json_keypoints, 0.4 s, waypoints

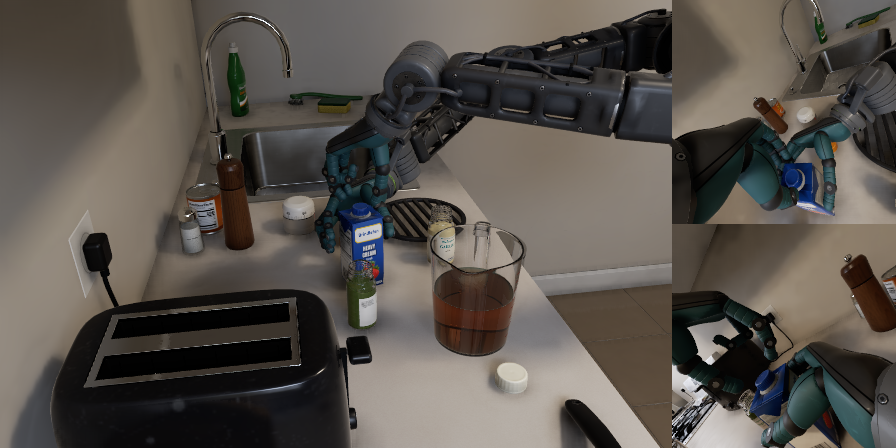R 740 136 91, -2 96 -28, 100 2 0, 78, tips 15 0 125, 21 93 126, 4 92 125, -12 94 122. L 736 133 157, 0 -1 -100, -74 67 -1, 40, tips 15 -19 124, 23 -75 125, 6 -75 125, -10 -40 66. Camera 841 946 525, -7 -89 -45, -99 10 -5
{"right": {"points": [741.9, 20.8, 124.3, 690.4, 135.1, 91.3, 788.7, 137.0, 91.1], "thumb": [15.4, -0.4, 124.9], "index": [21.0, 93.1, 125.8], "middle": [4.3, 92.5, 125.3], "ring": [-12.2, 93.9, 121.8]}, "left": {"points": [736.3, 134.0, 276.8, 713.9, 153.2, 156.6, 758.7, 112.5, 157.0], "thumb": [14.6, -19.2, 123.9], "index": [23.5, -74.7, 125.1], "middle": [6.1, -74.6, 125.5], "ring": [-10.0, -40.2, 66.1]}}

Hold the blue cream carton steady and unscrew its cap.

{"right": {"points": [741.5, 20.5, 123.9, 694.9, 134.9, 90.3, 784.1, 136.7, 91.2], "thumb": [15.3, 3.1, 124.9], "index": [21.0, 89.0, 125.8], "middle": [4.3, 84.9, 125.3], "ring": [-12.1, 86.8, 121.7]}, "left": {"points": [736.3, 134.0, 276.8, 713.8, 153.3, 156.6, 758.8, 112.4, 157.0], "thumb": [14.7, -18.9, 123.9], "index": [23.5, -74.9, 125.1], "middle": [6.0, -74.7, 125.0], "ring": [-9.9, -40.2, 66.0]}}
